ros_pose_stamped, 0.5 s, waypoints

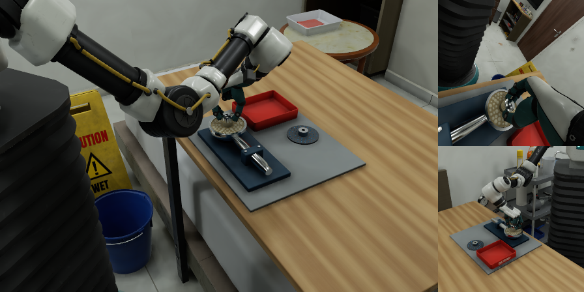R 459 -316 90, 0 1 -100, -5 100 1, 24, tips 15 26 124, 24 65 125, 6 65 125, -10 42 56, -22 42 51. Base. Camera -399 -722 696, 72 36 -60, 44 -90 -2
pose: {position: {x: 0.4592, y: -0.3162, z: 0.0896}, orientation: {x: 0.025, y: -1.000, z: -0.004, w: 0.001}}
gripper: {position: 0.0241}
thumb: {thumb_x: 0.0153, thumb_y: 0.0260, thumb_z: 0.1241}
index: {index_x: 0.0244, index_y: 0.0652, index_z: 0.1254}
middle: {middle_x: 0.0059, middle_y: 0.0652, middle_z: 0.1249}
ring: {ring_x: -0.0099, ring_y: 0.0420, ring_z: 0.0562}
little: {little_x: -0.0217, little_y: 0.0417, little_z: 0.0511}
base: {forward: 0.0000, left: 0.0000, turn_left: 0.000}

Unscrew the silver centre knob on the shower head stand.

pose: {position: {x: 0.4566, y: -0.3173, z: 0.0897}, orientation: {x: -0.473, y: -0.881, z: 0.000, w: 0.003}}
gripper: {position: 0.0314}
thumb: {thumb_x: 0.0143, thumb_y: 0.0230, thumb_z: 0.1242}
index: {index_x: 0.0243, index_y: 0.0698, index_z: 0.1252}
middle: {middle_x: 0.0059, middle_y: 0.0702, middle_z: 0.1249}
ring: {ring_x: -0.0099, ring_y: 0.0407, ring_z: 0.0603}
little: {little_x: -0.0217, little_y: 0.0417, little_z: 0.0531}
base: {forward: 0.0001, left: 0.0004, turn_left: 0.001}
